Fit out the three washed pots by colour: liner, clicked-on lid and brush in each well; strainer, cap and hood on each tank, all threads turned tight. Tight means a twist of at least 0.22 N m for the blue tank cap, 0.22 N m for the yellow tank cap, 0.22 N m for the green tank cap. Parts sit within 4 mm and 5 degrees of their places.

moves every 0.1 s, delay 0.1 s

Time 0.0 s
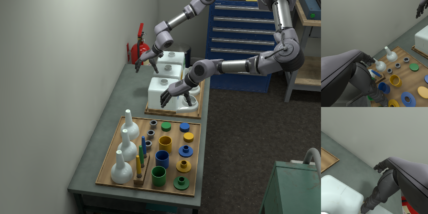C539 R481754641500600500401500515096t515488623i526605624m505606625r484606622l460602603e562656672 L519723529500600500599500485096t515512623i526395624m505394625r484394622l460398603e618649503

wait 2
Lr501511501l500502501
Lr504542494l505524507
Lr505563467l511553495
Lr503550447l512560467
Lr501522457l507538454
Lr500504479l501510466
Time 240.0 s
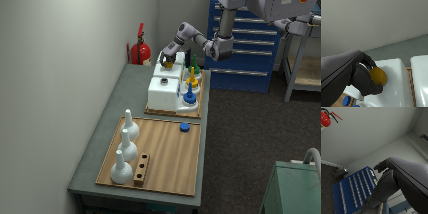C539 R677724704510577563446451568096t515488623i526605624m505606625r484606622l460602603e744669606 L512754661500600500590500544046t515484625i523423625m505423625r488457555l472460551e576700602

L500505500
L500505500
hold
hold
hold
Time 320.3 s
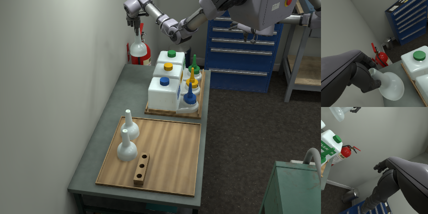C539 R617724696488577563426451546096t515488623i526605624m505606625r484606622l460602603e713669626 L467712682500600499504499400023t515472624i522432626m505435625r488457556l472460551e525675607

L500503513
hold
L499500500
hold
B499499500
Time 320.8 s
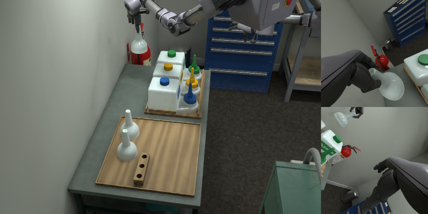C539 R617724696488577563426451546096t515488623i526605624m505606625r484606622l460602603e714669626 L467713690500600500502500400023t515472624i522432626m505435625r488457556l472460551e524670612

B495492500
B488480500
B479466500
B473457500
B471453500
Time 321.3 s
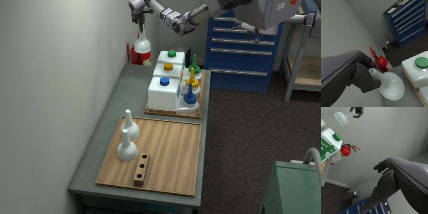C539 R625724697488577563426451546096t515488623i526605624m505606625r484606622l460602603e722669627 L475713691500600500502500400023t515472624i522432626m505435625r488457556l472460551e532670613

B473456501
B478464501
B486477500
B494491500
hold
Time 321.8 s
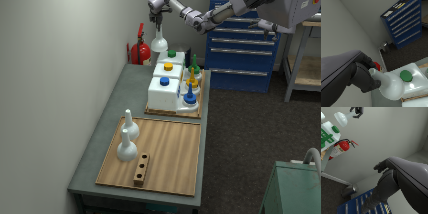C539 R649724701488577563426451545096t515488623i526605624m505606625r484606622l460602603e745669631 L499713695500600500502500400023t515472624i522432626m505435625r488457556l472460551e555670617

hold
hold
hold
hold
L509501502
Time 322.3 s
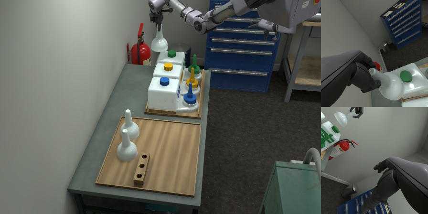C539 R649724701487577563426451545096t515488623i526605624m505606625r484606622l460602603e745669631 L498713695500600500502500400023t515472624i522432626m505435625r488457556l472460551e556670617

L519502504
L533507507501500500500
L539512508502500500500
L538521507
L527527505501500500500
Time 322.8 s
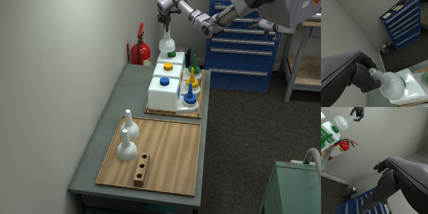C539 R649724701488577563426451545096t515488623i526605624m505606625r484606622l460602603e745669631 L512716698500600502502502400023t515472624i522432626m505435625r488457556l472460551e565675617

L514529503
L505527501
L500520500
L499513500
L500506500
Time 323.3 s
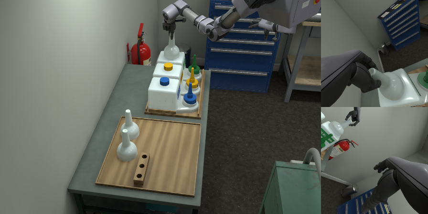C539 R649724701487577563426451545096t515488623i526605624m505606625r484606622l460602603e745669631 L517729699500600503502503400023t515472624i522432626m505435625r488457556l472460551e571679616

hold
L500500500
hold
Lt501489498i499507498m500505498
Lt500496499i500502499m500502499
Lt500501500i500499500m500499500
hold
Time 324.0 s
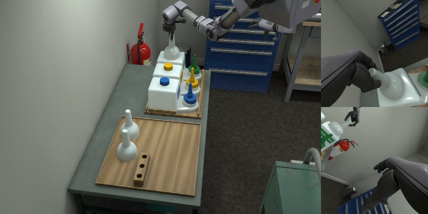C539 R649724701487577563426451545096t515488623i526605624m505606625r484606622l460602603e745669631 L517730699499600503502503400025t515472624i522432625m505434625r488457556l472460551e571679616

Li500499500m500499500
Lt500501500i500499500m500499500
Lt500503500i500497500m500497500
Lt500506500i500495500m500494500r500501503l500501502
Li500497500m500495500r500501505l501502505
Lr500501505l501502506
Lt500501500r500501506l500501505
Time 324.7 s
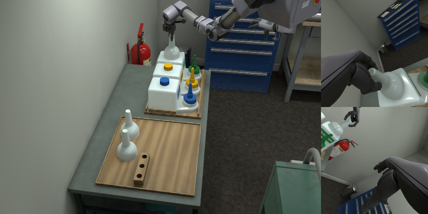C539 R649724701487577563426451545096t515488623i526605624m505606625r484606622l460602603e745669631 L517730699499600503502503400036t515478624i523426626m505428626r488458558l473461553e571679616

Lr500501505l500500504
Lr500501504l500500502
Lr500501502
hold
L500498500t500501500i500499500m500499500
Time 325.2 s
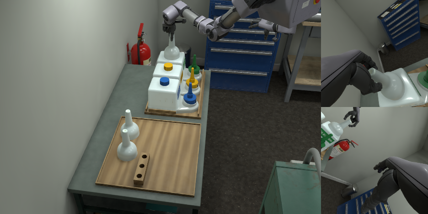C539 R649724701487577563426451545096t515488623i526605624m505606625r484606622l460602603e745669631 L517730699499600503502503400038t515479624i523427626m505427626r489460566l473462559e571679616

L500490500t500502500i500498500m500498500
L500480500
L499469499
L498465495
L496472484500498500500l500500501
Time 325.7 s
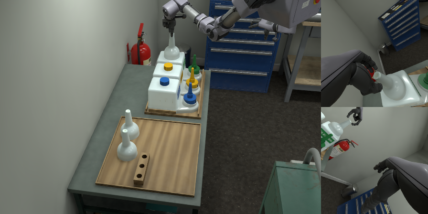C539 R649724701487577563426451545096t515488623i526605624m505606625r484606622l460602603e745669631 L517721699499600503502503400041t515481624i523425626m505425626r489460566l473462559e571679616

L492483471500496499500
L488496458500493499500
L484502451500489499500
L483507448499486499500
L481510446499483499500
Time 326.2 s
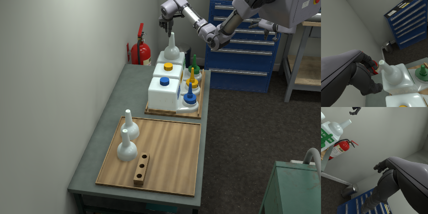C539 R649724701487577563426451545096t515488623i526605624m505606625r484606622l460602603e745669631 L511715680500600503514503401042t515481624i523425626m505425626r489460566l473462560e572686606

L481512447499482500500
L481513448499482500500
L481513450500482500500
L480515448500482499500
L481515449499482499500
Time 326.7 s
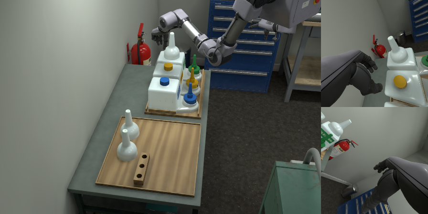C539 R649724701487577563426451545096t515488623i526605624m505606625r484606622l460602603e745668632 L502721653499600503545503411042t515481624i523425626m505425626r489460566l473462560e571695583

L481515448499482500500
L481515450500482500500
L481516449500482500500
L481515449499482500500
L481515449499483500500
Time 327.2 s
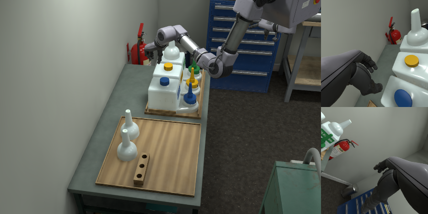C539 R649724701487577563426451545096t515488623i526605624m505606625r484606622l460602603e745668632 L492729627500600502571502429042t515481624i523425626m505425626r489460566l473462560e568696557

L481515448499482500500
L481515448500482500500
L482515449500482500500
L481514449499482500500
L481514449499482500500
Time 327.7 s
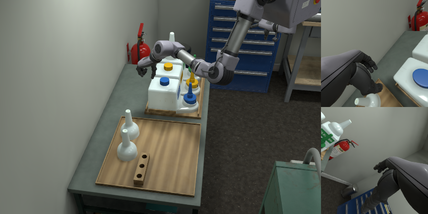C539 R649724701487577563426451545096t515488623i526605624m505606625r484606622l460602603e745668632 L483737601500600501589501455042t515481624i523425626m505425626r489460566l473462560e565689534

L482514447500482500500
L482513447500482500500
L482513448499482500500
L482513449499482500500
L483514448499482500500
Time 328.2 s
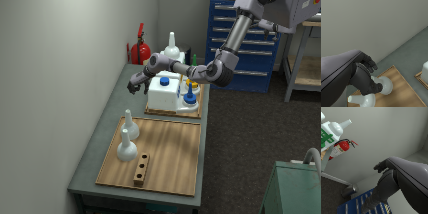C539 R649724701487577563426451545096t515488623i526605624m505606625r484606622l460602603e745668631 L473744574500600501599500485042t515481624i523425626m505425626r489460566l473462560e560679519

L482513447499481501500
L482512448499482501500
L482512447500483500500
L483512447500484500500
L484512450499487500500
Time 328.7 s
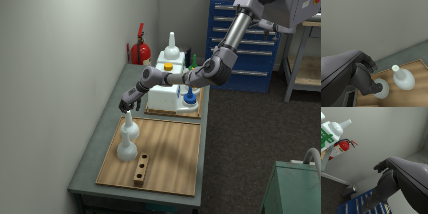C539 R649724701487577563426451545096t515488623i526605624m505606625r484606622l460602603e745668631 L464750547500600501599500517042t515481624i523425626m505425626r489460566l473462560e557673513

L485512453499491500500
L487508463
L491505473500498501500
L495503486
hold
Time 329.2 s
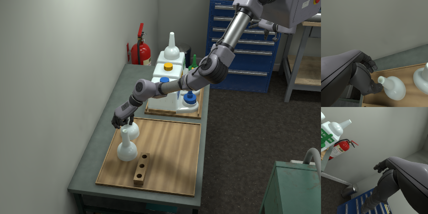C539 R649724701487577563426451545096t515488623i526605624m505606625r484606622l460602603e745669631 L458755527500600500596500528042t515481624i523425626m505425626r489460566l473462560e553670513

hold
hold
L500509500t500498500i500502500m500502500
L500519500t500495499i500503499m500503499l500500499
L501529500t500498500i500502500m500502500
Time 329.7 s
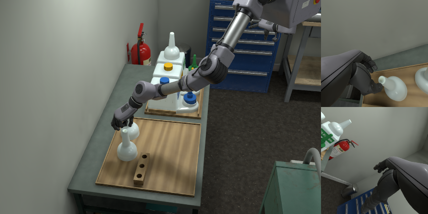C539 R649724701487577563426451545096t515488623i526605624m505606625r484606622l460602603e745669631 L458757527500600500596500528040t515480624i523426626m505426626r489460566l473462560e553671515

L501531500
L501528501
L500520501499500500500l500500501
L500511500
hold
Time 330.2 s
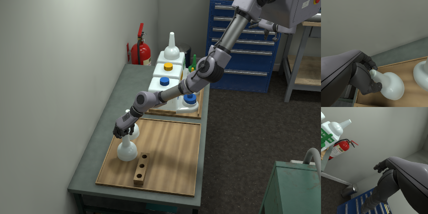C539 R649724701488577563426451545096t515488623i526605624m505606625r484606622l460602603e745669631 L458770527500600500596500528037t515479624i523427626m505427626r489460566l473462559e553680528

hold
hold
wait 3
L499500499
hold
hold
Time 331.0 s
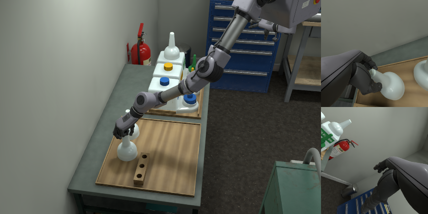C539 R649724701487577563426451545096t515488623i526605624m505606625r484606622l460602603e745669631 L458770527500600499596500528037t515479624i523427626m505427626r489460566l473462560e552681530

hold
Lt500498500i500503500m500502500
Lt500495500i499506500m500506500
Lt500495500
Lt500495500i499506500m500506500
Lt500495500i499506500m500506500
Lt501500500i500501500m500506500
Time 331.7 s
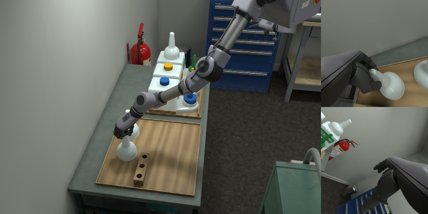C539 R649724701487577563426451545096t515488623i526605624m505606625r484606622l460602603e745669631 L458770527500600499596500528027t515475625i522433626m505433626r489460566l473462560e552681530

Lm500506500
Lt501494499i500505499m500502499l500500499
Lt501486497i499508498m500503498r500500498l500500498
Lt500484496i499508498r500500497l500500497
L500498500m500504498r500500497
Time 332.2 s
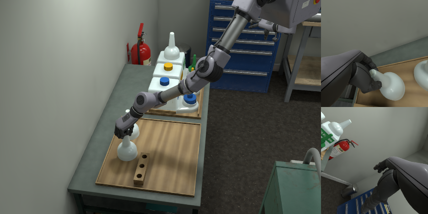C539 R649724701487577563426451545096t515488623i526605624m505606625r484606622l460602603e745669631 L458770527500600499596500528024t515475625i522435626m505438626r489460565l473462559e552681530

L500489500m500505498r500500497l500500498
L499478500t502487497i499509498r500500497l500500498
L498463501500501500500t502486496m500506497l500500498
L497451505501503500500t503485496i499510497r500499497l500500498
L496445511500508500500t503483496m500507497l500500498
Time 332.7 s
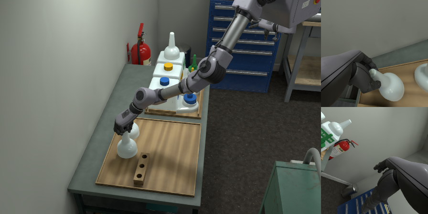C539 R649724701487577563426451545096t515488623i526605624m505606625r484606622l460602603e745669631 L458762527499600499596501528022t514473624i522435626m505437625r489460560l473462555e553676521

L494446517500512499500r500499497l500499498
L492449524500515499500i499510497l500499498
L490452529501516499500t502483495r500499498l500499498
L489457536501517499500
L487460541501517500500
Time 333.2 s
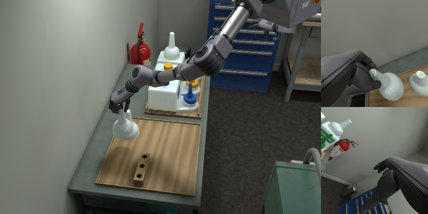C539 R649724701487577563426451545096t515488623i526605624m505606625r484606622l460602603e745669631 L455736536499600499600501508022t514473625i522435626m505437625r488459557l473461552e546652504

L487465546500517500500r500499499l500499499
L488470548500517500500
L490475551500517500500
L492479552500517500500
L495482554501517500500
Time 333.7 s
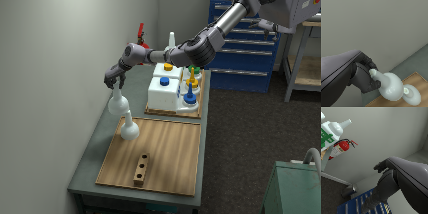C539 R649724701488577563426451545096t515488623i526605624m505606625r484606622l460602603e745669631 L448719559499600499597500478022t514473624i522435626m505437625r488457555l472460551e538648509

L499484556501517500500
L506487554500516500500
L513490553500517500500
L522493552500517500500
L528496549500517500500
